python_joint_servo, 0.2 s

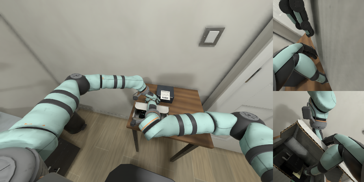R joints 78 23 -81 117 58 -130 146, 449 47 911, 38 3 -93, 92 5 38, 68, tips 13 -1 104, 18 80 106, 3 80 105. L joints 82 44 -86 81 125 -47 -31, 536 53 840, 0 0 -100, -13 99 0, 61, tips 12 -3 105, 18 -75 106, 3 -77 105. Torso joints 227. Base. Camera 153 26 1353, 67 23 -71, 28 -96 -4
right.servo_j([1.363, 0.399, -1.411, 2.043, 1.012, -2.261, 2.553])
right.gripper.move(0.068)
right.move_thumb(0.013, -0.001, 0.104)
right.move_index(0.018, 0.080, 0.106)
right.move_middle(0.003, 0.080, 0.105)
left.servo_j([1.438, 0.772, -1.495, 1.408, 2.186, -0.821, -0.549])
left.gripper.move(0.061)
left.move_thumb(0.012, -0.003, 0.105)
left.move_index(0.018, -0.075, 0.106)
left.move_middle(0.003, -0.077, 0.105)
torso.move(0.227)
base.move(0.000, 0.000, 0.000)

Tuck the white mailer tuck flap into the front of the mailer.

right.servo_j([1.391, 0.412, -1.320, 2.057, 1.205, -2.277, 2.524])
right.move_thumb(0.014, 0.000, 0.104)
left.servo_j([1.439, 0.775, -1.497, 1.415, 2.181, -0.816, -0.544])
left.gripper.move(0.045)
left.move_thumb(0.013, -0.014, 0.105)
left.move_index(0.018, -0.070, 0.106)
left.move_middle(0.003, -0.075, 0.105)
